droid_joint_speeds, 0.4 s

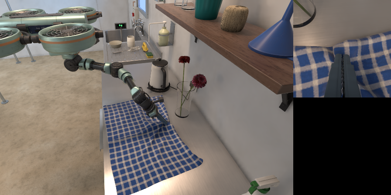R joints 18 86 92 60 129 72 -73, 571 -441 42, 60 -13 -79, -22 -98 -1, 2. Torso joints 561. Camera 310 -1120 784, 17 77 -61, 98 -22 -1

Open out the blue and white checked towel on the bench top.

[-0.09, 0.09, 0.18, 0.48, 0.53, 0.16, -0.63, 0.93, -0.006]
